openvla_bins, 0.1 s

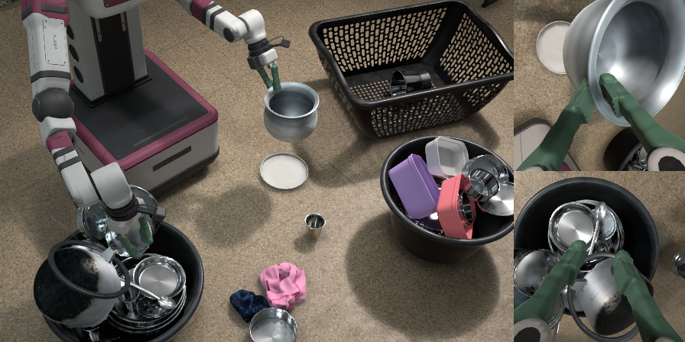R -268 170 1553, 17 71 69, -46 67 -58, 30. L 54 -242 2015, 36 87 35, 55 11 -83, 4. Camera 1662, 3 -66 -75

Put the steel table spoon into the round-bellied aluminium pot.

128 132 133 128 128 128 77 127 133 134 128 128 128 0
